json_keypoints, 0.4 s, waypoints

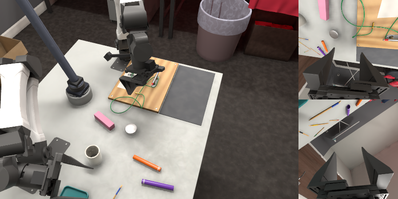R 275 -332 929, 94 32 -15, -25 90 35, 75. L 248 33 934, 26 -22 -94, 23 96 -16, 75. Camera 528 -484 1573, -26 58 -77, 92 40 0
{"right": {"points": [162.6, -369.9, 947.1, 286.7, -374.9, 912.1, 263.2, -289.1, 945.7]}, "left": {"points": [216.8, 59.7, 1047.3, 258.8, 79.0, 926.8, 236.7, -12.1, 941.9]}}

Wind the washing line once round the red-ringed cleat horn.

{"done": true}
